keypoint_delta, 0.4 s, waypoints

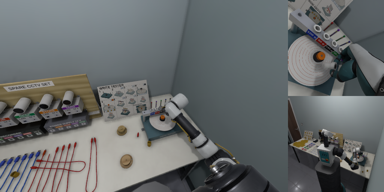R 184 570 514, 18 98 -1, -24 5 97, 10, tips 15 30 124, 15 65 125, 7 45 63, -10 42 56, -22 41 51. Base. Camera 736, 0 62 78, 100 0 0

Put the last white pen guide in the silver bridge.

R474477581597456527606453508t501511497i502489497m500500500r499500501l500500500 B500500500
